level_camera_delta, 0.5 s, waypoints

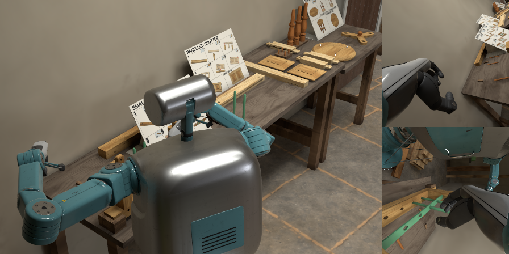R -100 1122 1709, -59 75 32, -40 7 -91, 24, tips 15 27 125, 24 66 126, 6 66 125. L -494 1035 1454, -8 91 42, 17 42 -89, 28, tips 16 -17 107, 16 -77 107, 6 -44 74. Base. Camera 1387, 0 52 85, 100 0 0

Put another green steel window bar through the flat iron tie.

R634474643495561509501t500500500i500500500m500500500 L500500500500500500500t500500500i500500500m500500499 B500500500
